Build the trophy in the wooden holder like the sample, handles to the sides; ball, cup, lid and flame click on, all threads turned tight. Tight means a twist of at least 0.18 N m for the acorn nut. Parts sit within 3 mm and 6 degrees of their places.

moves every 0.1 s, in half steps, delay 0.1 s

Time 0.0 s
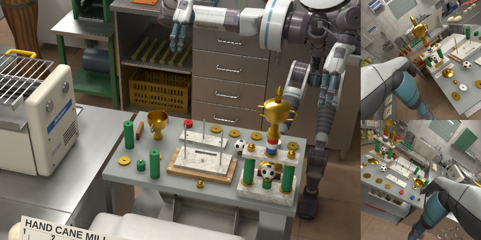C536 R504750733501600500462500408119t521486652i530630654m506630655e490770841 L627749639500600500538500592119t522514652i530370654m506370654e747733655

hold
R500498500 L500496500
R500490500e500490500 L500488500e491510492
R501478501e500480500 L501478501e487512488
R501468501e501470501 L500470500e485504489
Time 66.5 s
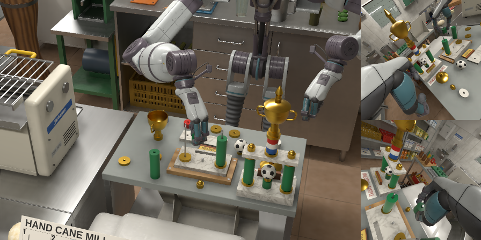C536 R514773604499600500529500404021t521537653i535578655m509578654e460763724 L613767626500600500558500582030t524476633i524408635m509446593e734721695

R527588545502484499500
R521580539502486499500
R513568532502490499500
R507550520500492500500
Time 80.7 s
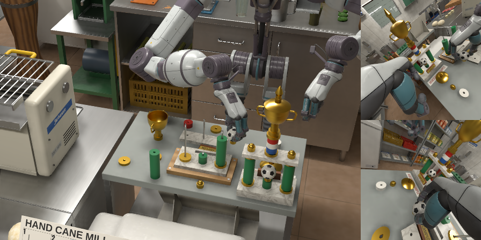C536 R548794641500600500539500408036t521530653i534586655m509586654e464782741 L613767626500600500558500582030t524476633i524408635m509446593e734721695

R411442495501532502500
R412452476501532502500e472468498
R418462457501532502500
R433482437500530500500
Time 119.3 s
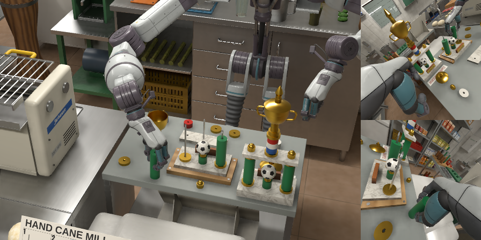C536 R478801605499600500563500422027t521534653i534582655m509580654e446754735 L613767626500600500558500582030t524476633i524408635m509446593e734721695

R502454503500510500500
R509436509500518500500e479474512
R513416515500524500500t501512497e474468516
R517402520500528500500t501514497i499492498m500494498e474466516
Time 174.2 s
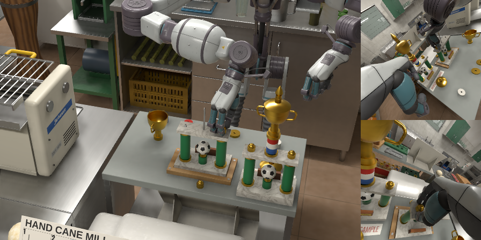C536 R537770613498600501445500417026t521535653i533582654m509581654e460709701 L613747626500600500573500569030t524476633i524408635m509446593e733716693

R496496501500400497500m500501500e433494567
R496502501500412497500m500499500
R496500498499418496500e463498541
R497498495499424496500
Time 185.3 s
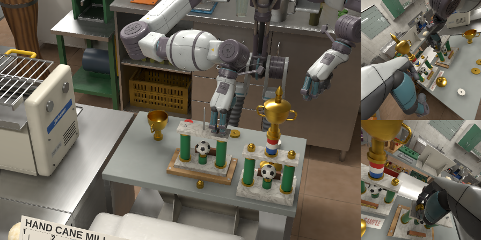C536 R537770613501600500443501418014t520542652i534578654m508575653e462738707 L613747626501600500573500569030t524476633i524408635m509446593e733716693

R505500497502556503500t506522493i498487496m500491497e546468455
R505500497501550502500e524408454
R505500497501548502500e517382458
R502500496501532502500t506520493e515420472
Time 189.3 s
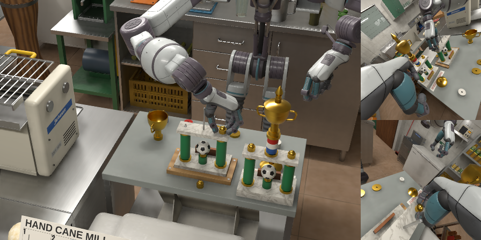C536 R536770611500600499600500503025t521536652i534581654m509580654e460731706 L613747625500600500573500569030t524476633i524408635m509446593e733715693

hold
Rt500499501i500501500
Ri500500501m500501501
Rt500502500i500496500m500497500
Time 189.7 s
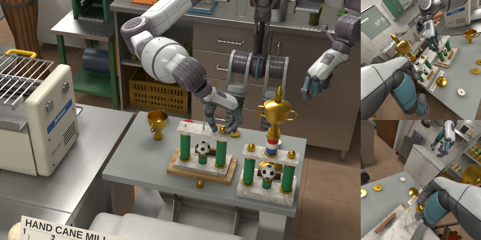C536 R536770612500600500600500503026t521535653i534581654m509580654e461731705 L613747626500600500573500569030t524476633i524408635m509446593e733715693

Rt500505500i500494500m500496500
R500500500500498500500t500505500m500495500
R498500501500500500500t500501500i500498499m500501500
R498502501500516500500t501507498i499495498m500498499
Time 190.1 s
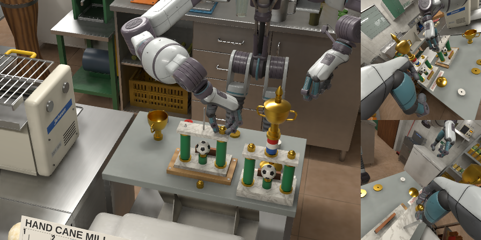C536 R536770612500600500600500504018t521538653i534577655m509577654e461731705 L613747626500600500573500569030t524476633i524408635m509446593e733715693

R500502500500536500500t502514495i498492497m500495497
R498500501500556500500t501511497i499494498m500496498
R500500503499574498500t501512497i498492498m500496499
R501500502497582500500t502517495i498490497m500494498
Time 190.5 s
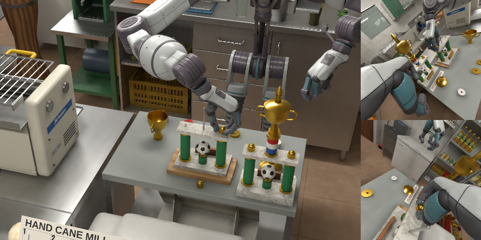C536 R536770612499600501596501472015t521541652i534577654m509576653e456732710 L613747626500600500573500569030t524476633i524408635m509446593e733715693

R501500502497582500500t503519493i498488496m500492497
R501500502497580500500t503520493e473504531
R501500502497578500500t503521493i498486496m499490496
R503500500497578500500t503520493i498487496
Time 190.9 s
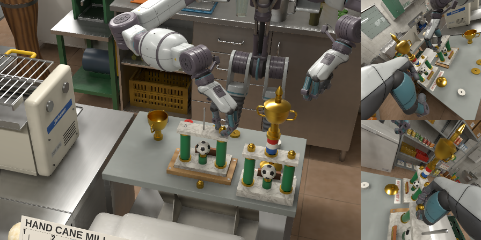C536 R536770612499600501563501422014t521541652i534576654m509576653e448732718 L613747626500600500573500569030t524476633i524408635m509446593e733715693

R503500500498580501500t503519494i498488497m499491497
R504500502498584501500t503517495i498490497m500493498
R504502502498590501500t503515496m500494498
R506502501498598501500t502512497i498492498m500495498
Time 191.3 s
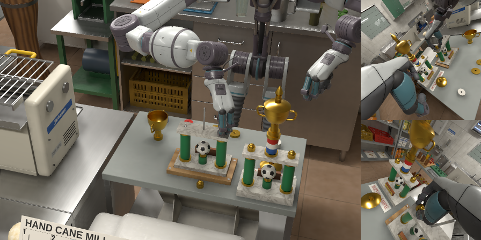C536 R536770613500600500507500400014t521541652i535575655m508575654e449734718 L613747626500600500573500569030t524476633i524408635m509446593e733715693

R504502499500608503500t502510497i498493498m500496498e571512435
R506502501501614502500t502508498i498494498m500497499
R506502501502598503500t502506498i498495498m500498499
R506502501501570504500e569508449
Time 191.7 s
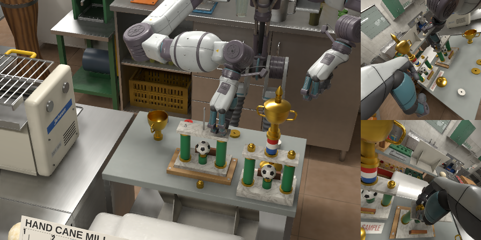C536 R537770613502600499434501425015t521541653i534576655m508576654e463738706 L613747626501600500573500569030t524476633i524408635m509446593e733715693

R506502501502554503500t502506499e539456455
R506502501502550503500t503510498i499493498m500496499e523400452
R504500502502546503500t503515496i498489497m500492497e519384457
R503500500503530500500e514426475
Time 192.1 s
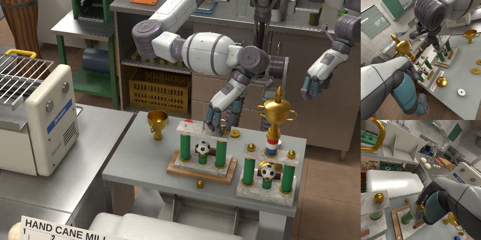C536 R537770612500600499409499458015t521541653i534576655m508576654e472730697 L613747626501600500573500569030t524476633i524408635m509446593e733715693

Rt502512496i498490497
Rt502510497i499492497m500494498
Rt502508498i499492498m500495498
Rt501506499i499495499m500496499
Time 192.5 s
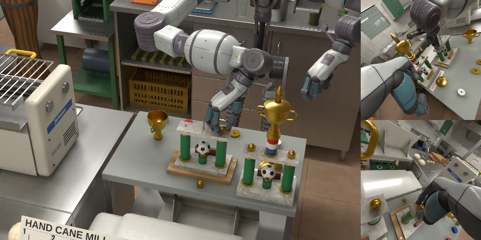C536 R537770612500600499406500466014t521541652i534576655m508576654e473720694 L613747626500600500573500569030t524476633i524408635m509446593e733715693

R504500502501500502500t500502500i499498500m500499500e502490496
Rt500501500i499500500m500501500e499482496
R503500500t500500499i499500500
Rt500499499i500500499m500500499
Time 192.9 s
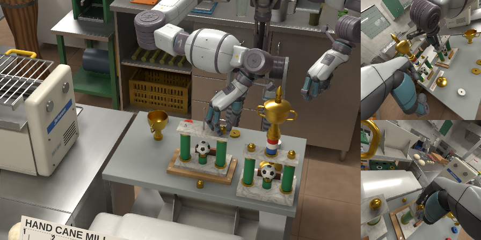C536 R537770612499600499406499466017t521541653i534578655m508578654e473718693 L613747626500600500573500569030t524476633i524408635m509446593e733715693

Ri500500499m500501499
Rt500497500i500502499m500503499
Ri499503500m500503500
hold
R500498500e500490500
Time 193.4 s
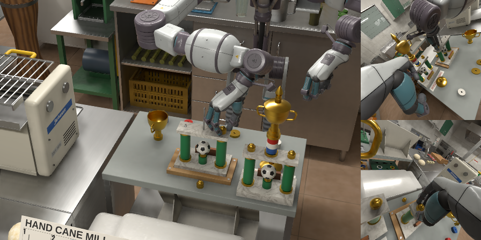C536 R538770612499600500406499466022t521538652i534580655m508581654e473718693 L613747626500600500573500569030t524476633i524408635m509446593e733716693

R500498500500496500500m500499500e496476501
R500498500500478500500e480462509
R498500501502456499500
R497498502502424499500i500499500m500499500e432472543
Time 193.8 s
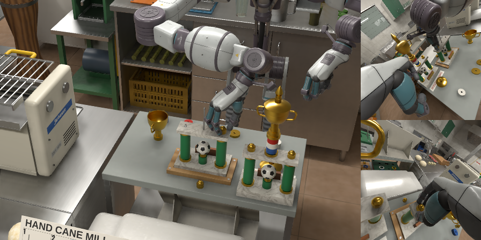C536 R538770612499600500409499460023t521538652i534582655m508581654e472713694 L613747626500600500573500569030t524476633i524408635m509446593e733715693

R497500502502398499500
R495500503499388498500m500498500e408484575
R496498501500390497500
R496496501500400497500e434494566
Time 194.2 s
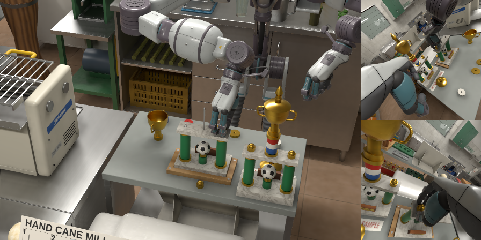C536 R537770613498600501454500411023t521538652i534581655m508580654e456708705 L613747626500600500573500569030t524476633i524408635m509446593e733716693

R497500500499412496500
R499500498499418496500
R498500497500424497500m500500499e475498527
R496498498500432497500
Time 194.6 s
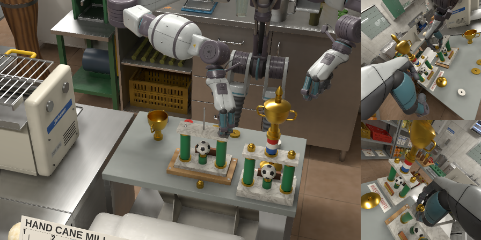C536 R537770613498600500521501402022t521538652i534581655m508580654e445708716 L613747626500600500573500569030t524476633i524408635m509446593e733715693

R496498498500436497500t500499500i500501500m500501500
R498500497502434496500t500498501
R498500497503432498500
R498500497502434499500m501501501
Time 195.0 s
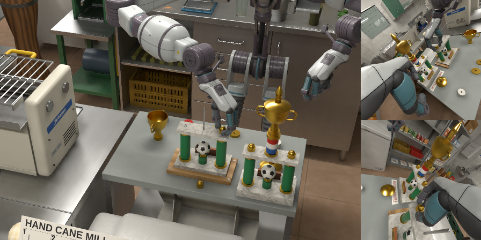C536 R536769613499600499566500425024t521537652i534581655m508580654e444708718 L613747626500600500573500569030t524476633i524408635m509446593e733716693

R500500497502432499500e531564475
R502502496503424500500t500499500e554598462
R500504497503414500500e580608446
R499504498504422499500e580574446
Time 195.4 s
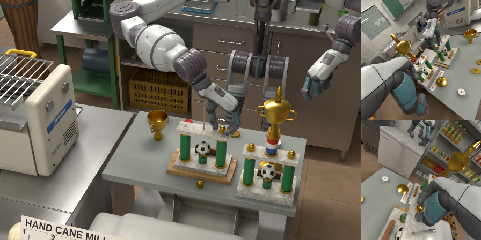C536 R536769612499600499595501468026t521535653i534582655m509581655e451721712 L613747626500600500573500569030t524476633i524408635m509446593e733715693

R502502499504456499500
hold
R500500503501498502500
hold
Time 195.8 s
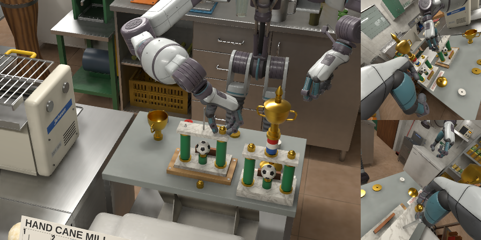C536 R536770611500600500600500503027t521535653i534582655m509581655e461731705 L614747625500600500573500569030t524476633i524408635m509446593e733715693

hold
hold
R500502500t501501500i500498500m500498500
Rt501505500i500494500m500495500
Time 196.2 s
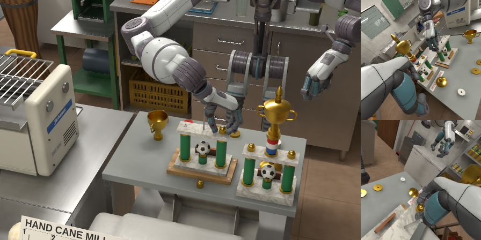C536 R536770612500600500600500504027t521535653i534582655m509581655e461731705 L613747626500600500573500569030t524476633i524408635m509446593e733715693

R498500501m500495500
R500500500500504500500t500501500i500498500m500499500
R500502500500522500500t500506498i499496498m500497498
R498502501500542500500t501514496i499492497m499493497
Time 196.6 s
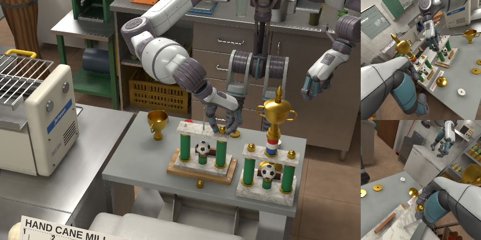C536 R536770612500600500600500503020t522538653i534578655m509578655e461731705 L613747626500600500573500569030t524476633i524408635m509446593e733715693

R498500504500562500500t502520494i499491497m499491496
R500500503498576501500t503523492i498489496m499490495
R502500503497582500500t504521493i498488496m500491496
R502500503497582500500t505521493i498487496m500491497
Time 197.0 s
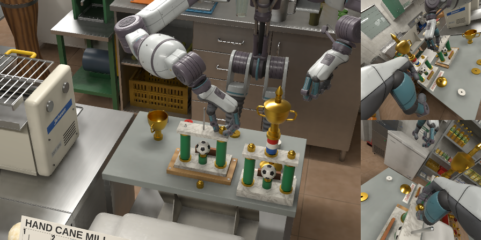C536 R536770612499600501592501461015t520541652i534577654m508575653e453732713 L613747626500600500573500569030t524476633i524408635m509446593e733715693

R502500503497580500500e476504529
R504500502497580500500t505520494i497488497
R504500502497580500500t505518494i497489497m500492497
R504500502497580500500t505516495i497491497m500494497
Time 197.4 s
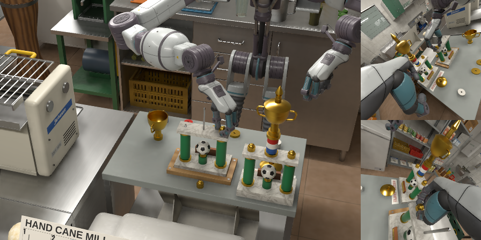C536 R536770612499600501554501416014t520541652i535576654m509574654e448732719 L613747626500600500573500569030t524476633i524408635m509446593e733715693

R506500501498584501500t504513496i498492497m500495498
R506502501500594500500t504511497i498493498m500496498
R507502500498602501500t504510497e557512445
R507500500500608503500
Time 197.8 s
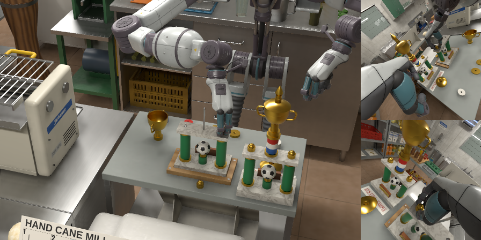C536 R536770613501600500493500400015t520540652i534577655m509575654e452735716 L613747626501600500573500569030t524476633i524408635m509446593e733715693

R509500499500610503500t504511497
R509500499500592503500t504513496i498491497e583514437
R507500500501566504500t504514496m500495498e561494452
R507500500502552503500m500493497e534440454
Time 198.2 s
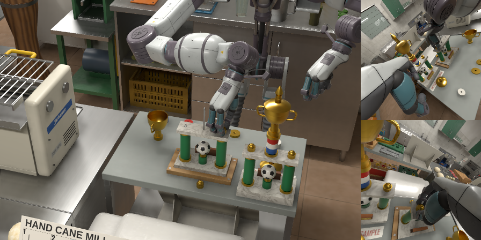C536 R537770613501600499426500432015t521541652i534576655m509576654e468739703 L613747626501600500573500569030t524476633i524408635m509446593e733715693

R507500500501550502500t504515496i498491497m500492497e521388453
R504500499501542502500t504516496i498490497m500491497e518396463
R504500499503522500500i498489497
R503500500t503515496i498490497
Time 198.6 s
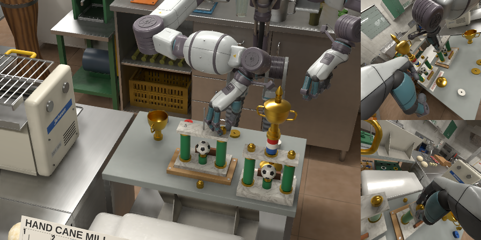C536 R537770612500600499407499463014t522542652i534577655m509576654e473722694 L613747626501600500573500569030t524476633i524408635m509446593e733715693

Rt503511496i498491497m500493497
R503500500500500500500t503508498i498492498m500494498
Rt502507498i499493498m500495498
Rt502507498i499494498
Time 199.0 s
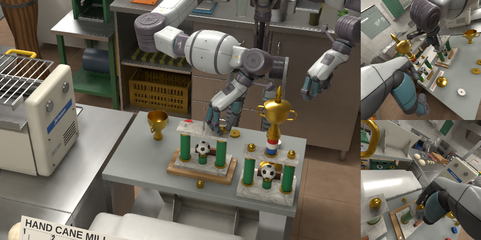C536 R537770612500600499406499466015t522541652i534577655m509576654e473721694 L613747626500600500573500569030t524476633i524408635m509446593e733715693

Rt501504499i499496499m500498499e500488497
Rt500501500i499500500m500499500e499480496
Rt500499500m500501500
Ri500501500
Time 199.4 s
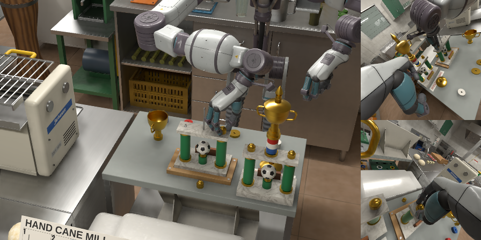C536 R537770613500600499406499466016t522541653i534578655m509577654e473719693 L613747626500600500573500569030t524476633i524408635m509446593e733715693

Rt500499500m500501500
Rt500499500i500501500
Rt500497500i500503500m500503500
Ri499503499
Rm500503499
